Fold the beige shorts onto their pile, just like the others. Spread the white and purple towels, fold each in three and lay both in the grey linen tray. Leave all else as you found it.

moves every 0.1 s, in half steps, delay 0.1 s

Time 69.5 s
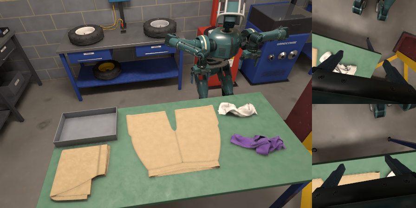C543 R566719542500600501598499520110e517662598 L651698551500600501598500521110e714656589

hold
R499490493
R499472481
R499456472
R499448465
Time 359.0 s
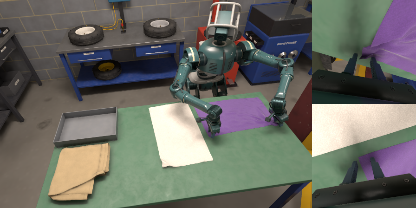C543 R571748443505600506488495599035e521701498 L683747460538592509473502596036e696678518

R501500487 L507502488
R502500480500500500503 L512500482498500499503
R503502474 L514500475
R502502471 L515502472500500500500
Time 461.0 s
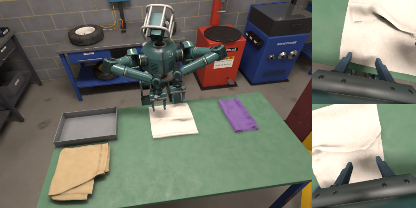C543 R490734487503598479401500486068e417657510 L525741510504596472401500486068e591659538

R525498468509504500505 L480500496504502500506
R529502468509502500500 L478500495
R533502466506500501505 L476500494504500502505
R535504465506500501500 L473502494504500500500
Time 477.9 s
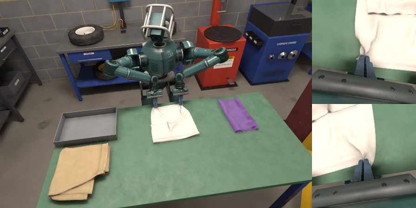C543 R483749508504594465401500488002e419660508 L531749513505594466401501487003e595664538

hold
hold
hold
R499496497508502502500 L503498499506500501500
R497486496515502502500 L503488499512500502500
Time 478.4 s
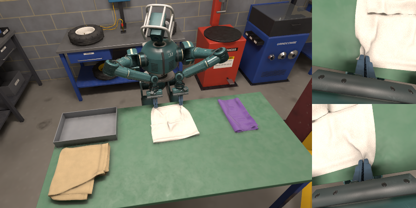C543 R483749508504594466401500488002e419660508 L531749513505594466401501487003e595664538

R498476495517500502500 L502478496517500502500
R499470493520500502500 L500472496521502503500
R499472490523500504500 L504470493523502504500
R500474488523500504500 L504472493524500502500
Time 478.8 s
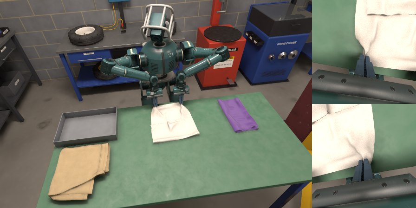C543 R483744507502598480401500488003e414659510 L531744513502598480401500488003e597662540

R500474488526500503500 L502474492526500503500
R499474486528500504500 L503476490529500502500
R500476484528500504500 L504476489529500502500
R501478482528500504500 L503476486529500502500
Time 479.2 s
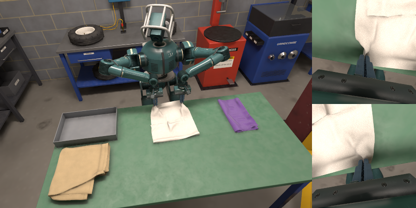C543 R483738504500600500401500488003e412660511 L532738510500600500401500488003e598663540

R501478482528500504500 L503478486529500502500
R501480482528500504500 L503480486528500504500
R502482480527500506500 L503482486526500503500
R502486480525500505500 L504484484526500503500
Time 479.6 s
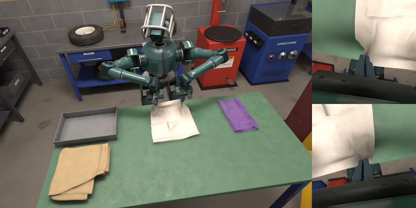C543 R484733501498598519401501488003e414662509 L532734508497598518401499488003e595665537

R500488479523500504500 L502488483524500502500
R500492479520500504500 L502492485521502503500
R501494482517500502500 L503494486518502501500
R502496488515500502500 L504496489513500501500
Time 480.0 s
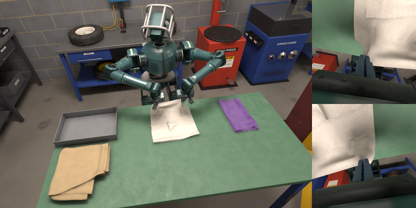C543 R484730496496592538401500488003e418666506 L532730504494593537401499488003e591668533

R499498493 L501498494509500500500
R499500497
hold
L503500499498500499500
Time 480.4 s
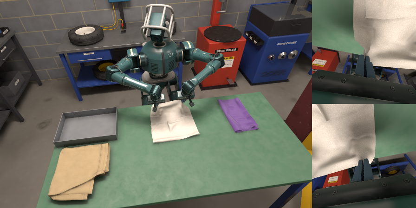C543 R485730495496590543401501488003e421667505 L532730502494590543401499488003e588670531

B502500500
B510499500
B525499500
B539498500
B547497500
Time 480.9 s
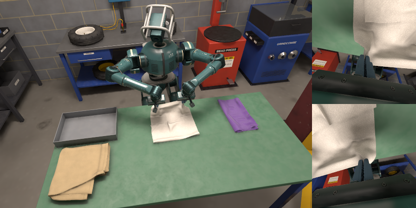C543 R485729491496590543401501488003e421667500 L533729498494591542401499488003e589670527

B546497500
B536498499
B519499499
hold
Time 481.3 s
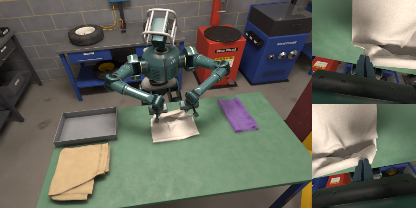C543 R488730471496590543401501488003e424667481 L536730478494590542401499488003e591670508

hold
L501500503
hold
hold
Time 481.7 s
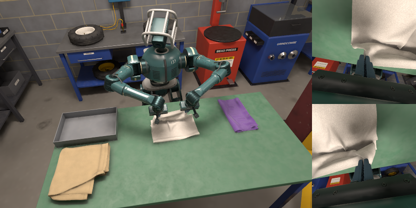C543 R488730471496590543401501488003e424667480 L535730478494590542401499488003e591670507

hold
R501502494502500501500 L500502496503500499500
R502504488504500500500 L500504491506500501500
R502508485506500501500 L501506489509500500500
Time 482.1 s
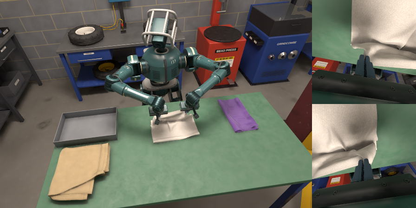C543 R488730470496590544401501488003e424668480 L535730477494590544401499488003e591670506

R501508482506500501500 L501506489509500500500
R503508479508500502500 L502508488509500500500
R504510477510500503500 L504510484511500501500
R505512475510498503500 L503512481512500500500
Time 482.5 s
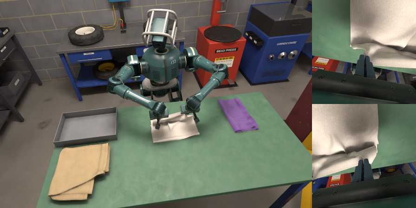C543 R489731465495587549401501489003e428671478 L536732474493586550401499488003e588673504

R503512474508498502500 L502512483512500500500
R503512474508500502500 L502512483512502500500
R504514472510500503500 L503512481513500501500
R504516472508500502500 L503514479511500501500
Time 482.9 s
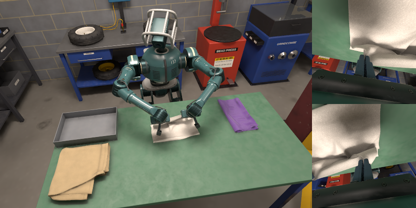C543 R489734460494583555401500488003e435675476 L536734471493582557401500488003e582677501

R504516472506500501500 L503516479509500500500
R503516474504500500500 L503514481507500499500
R505516475504500502500 L503514481506502501500
R505516475 L503514481506502501500
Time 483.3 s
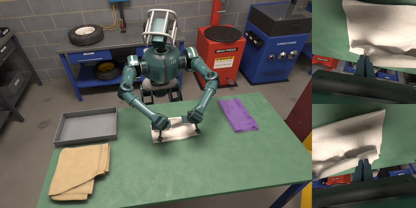C543 R490737454493580560401501488003e442680475 L537737466492577563401500487003e575683498

R504514477502498501500 L502516483504500500500
R502514480 L503514486504500500500e464510494
R502512483502500501500 L504510489e463498493
L502504492
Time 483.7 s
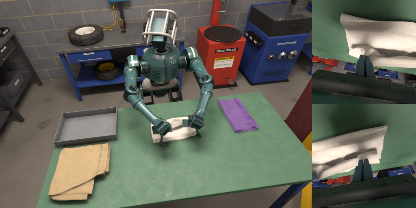C543 R492740449493579561401500488003e450685475 L537740462491574566401499488003e567687496

hold
hold
hold
R497502496497500501506 L504502497500500500506
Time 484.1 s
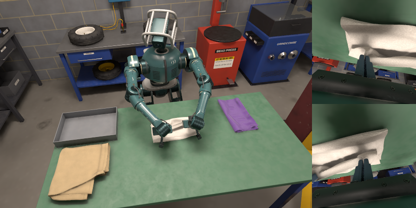C543 R492740448493579561401500488003e452686475 L537740461492575566401500488003e564686496

R494504494497500501511 L505502496498500499512
R495504493497500501500 L506504494
R495502493497500501508 L507504495498500499507
R494502494496500498500 L506504497498500499500
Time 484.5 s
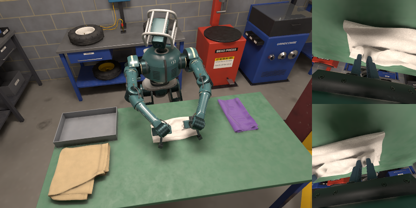C543 R491741447492580560401500488018e452686475 L539741460492575565401500488019e564687496

R494504494496500498507 L506504494496500498507
R497504494 L506504494
R497504494497500501507 L507504495497500501507
R495504493496500500500 L507504495497500501500
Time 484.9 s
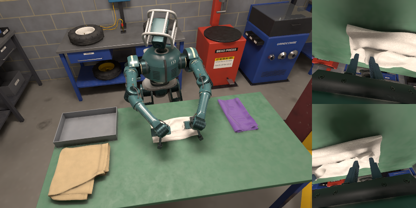C543 R490742446493581558401500488033e451686475 L540742459492577564401501488033e563687496

R495502493496500500500 L506502494496500498500
R498500487494500499500 L504502489494500499500
R499500481489500499500 L504500480491500500500
R502500476487500499500 L506500473488500498500
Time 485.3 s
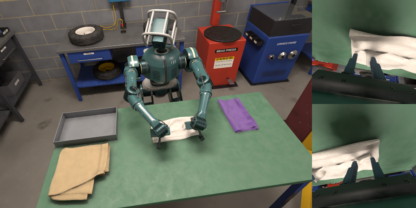C543 R489742443493584555401500488036e450686475 L541742457493579561401500488036e564687496

R501498473485500498500 L506500473486500497500
R503496474483500498500 L506496473485500498500
R501496478480500498500 L506494473482500499500
R501494482480500498500 L503492479480500498500
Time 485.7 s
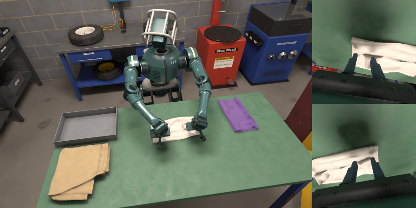C543 R489742438494590544401500488036e450684475 L543742451494585552401501488036e562686495

R500488488481500497500 L502490483479500497500
R499484490481500497500 L503486486479500497500
R499480490481500497500 L502480488477500496500
R499476493481500497500 L503478490476500498500
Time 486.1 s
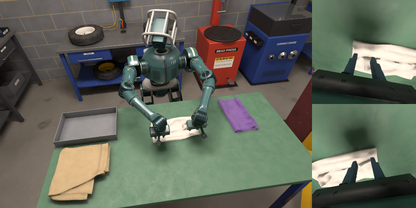C543 R489739435496595531401500488036e444678475 L543739448496592538401501487036e568679497

R500474496481500497500e474464506 L503474490478500499500
R500474496482500499500 L502472492479500497500
R501474498482500499500 L502474496479500497500
R499472506483500498500 L502474505479500497500
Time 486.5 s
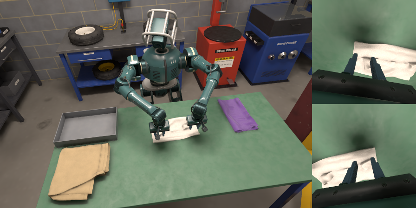C543 R489734434497598517401499488036e438671477 L544734446498598522401501488036e576670500

R498472515483500498500 L499472513480500498500
R497474521486500497500 L497474521483500498500e530456528
R498474524488500498500 L497476526485500498500e527454531
R498476524489500499500 L497478526485500498500e524464527
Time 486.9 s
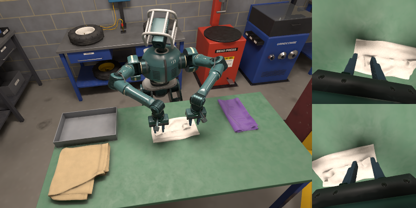C543 R488728437499600505401500488036e431664480 L543728449500600507401501488036e583661506

R497482521491500500500 L497480521489502499500
R498490512 L498488512494500499500
hold
R500500500500500500500
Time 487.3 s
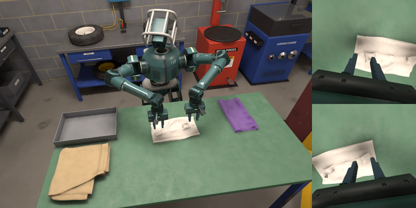C543 R488725441499600500401499488036e426660482 L543725453500600500401500488036e587655511

R500500500
hold
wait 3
R499500502 L499500502
hold
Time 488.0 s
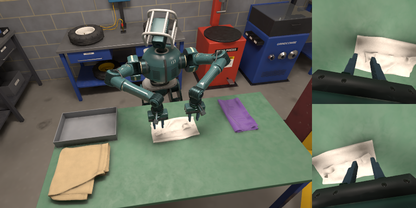C543 R488725441499600500401499488036e426660482 L543725453501600500401501487036e587655511

hold
hold
R500502512500500500497 L494502511500500500497
R498504524498500499493 L487504523498502499495
R495504529 L482506529497502501500
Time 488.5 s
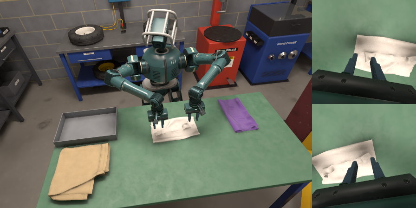C543 R488725442499600500401499488036e425660483 L543725454501600500401501487036e588654511

R496508532498500499496 L480508532497500501496
R498512533498500499500 L480512532
R497514535496500500495 L480516532497500501496
R495516534 L480518532496500500500
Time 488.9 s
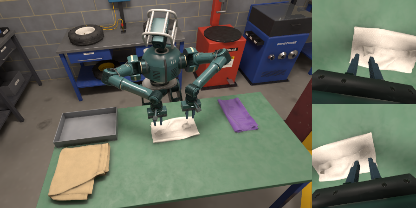C543 R487727449500600498401500488025e421659484 L538727461501600498401500488027e589652513

R496520532498500499495 L481520531496500500496
R498524529498500499500 L483522527
R499524522496500498495 L487524523497500501496
R499526518 L490526518
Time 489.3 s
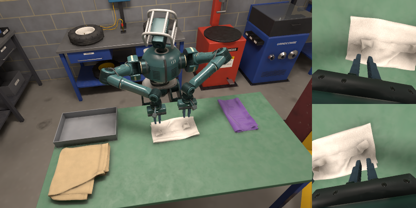C543 R486731456501600495401500488015e418659485 L534731468501600495401500488019e589651514

R498526512497500501500e500500500 L492524514497500501500
R498528508e501500498 L495526509496500500500
R501528507 L499528506
R499532506 L499530502496500500500
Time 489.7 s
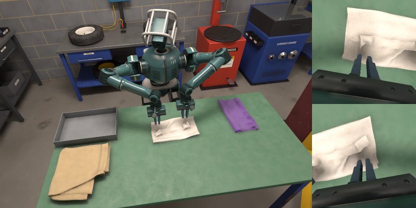C543 R486737459501600493401500488010e417660485 L532737471501600493401500488015e589652513

R501532503 L499530502e491502495
R501530503 L501526503e491502495
R500524500 L500520500498500499500e494504494
R499516497 L499514497
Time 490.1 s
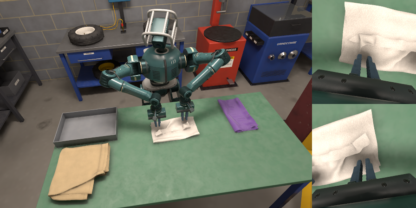C543 R486744460500600493401500488010e418662484 L532743471501600491401500488015e587653512

R501508494 L501508494
R502504492 L502506492
R500504491 L501506489
R501504489 L501504489
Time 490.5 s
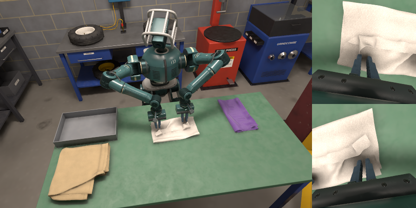C543 R486746459500600493401500488010e419664483 L532746470501599490401500488015e587654511

R501504489 L501504489
R501502489 L502504488
R501502487 L501502487
R502502488 L501502487
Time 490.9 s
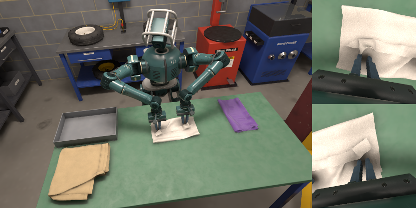C543 R486747457501600493401500488010e420665482 L533747468501599490401500488015e586655510

R502500488 L503500486
R501496487 L504498484
R501496487 L502498483
R503496486 L502498483
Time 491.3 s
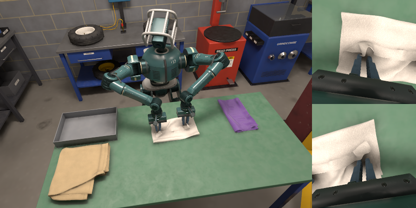C543 R487747454501600493401500488010e420665482 L533747464501600490401500488015e586657509

R503496486 L502498483
R502496485 L504500484
R502498485 L504500484
R502500485501500498500 L504500484502500501500
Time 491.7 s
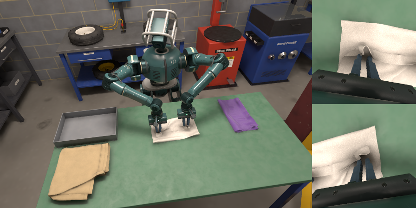C543 R487746451500600493401500488010e421666481 L534746461501599490401500488015e585658508

R502500485503500499500 L504500484
R502500485 L504500484503500499500
R502500485502500501500 L506502485504500500500
R500502484 L508502486
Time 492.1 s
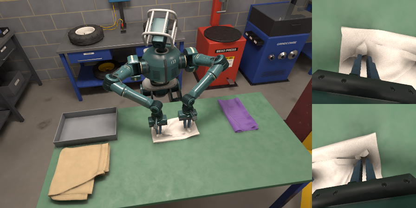C543 R487746447501600495401500488010e422667481 L535746457501600492401500488015e585660507

R501502482502500501500 L508502486504500502500
R502502485503500499500 L505502487504500500500
R501502487503500499500 L505502487504500500500
R501502487502500501500 L507500488
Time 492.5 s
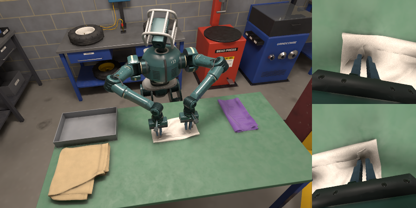C543 R488746444500600496401500488010e424668480 L536747455500600494401499488015e585662506

R502502485502500501500 L507500488503500499500
R501502487 L506502489504500500500
R500502488503500499500 L506502489
R501500489 L506500489502500501500
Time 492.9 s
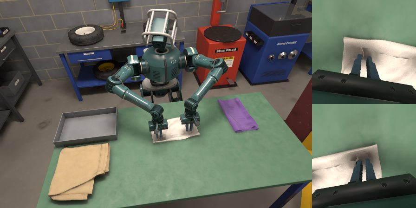C543 R488747441500600498401500488010e426670479 L538747452500600498401500488015e584664505

R501500489502500501500 L505500491503500499500
R500502491502500501500 L504502493503500499500
R499502493 L504502493502500501500
L502500496502500501500
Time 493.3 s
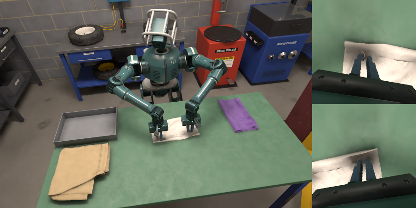C543 R488747439500600500401500488010e427671478 L539747450500600499401500488015e583666504

hold
hold
hold
R498502499 L504500500
R497504501502500501500 L508502502
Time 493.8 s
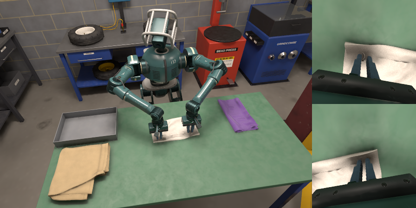C543 R488747438500600500401500488010e428671478 L539747449500600500401500488015e583666504

R495506502 L511502504
R496506503 L513502505
R495504502 L514500503
R493502501 L515500502
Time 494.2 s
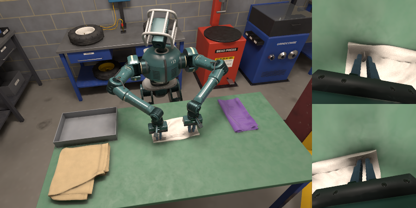C543 R487748438500600500401500488010e427672478 L541747450500600500401500488015e585666505

R493500501 L517500502
R493500501 L516500504
R491500500 L518500505
R491500500 L519500503
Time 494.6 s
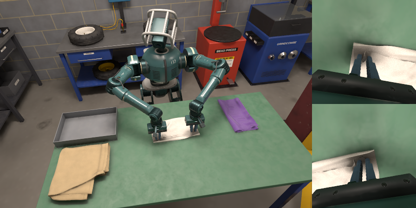C543 R486748439500600500401500488010e426672478 L545747451500600500401500488015e588666506

R490500501 L517500502
R490500501 L516500504
R491500500 L516500504
R491500500 L517500502
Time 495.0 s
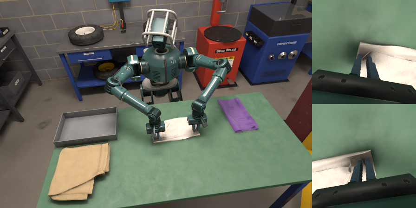C543 R483748439500600500401500488010e424672479 L548747452500600500401500488015e591666507

R491500500 L515500502
R493500501 L512498502
R495500502 L512498502
R496498500500500500503 L511498501498500499503
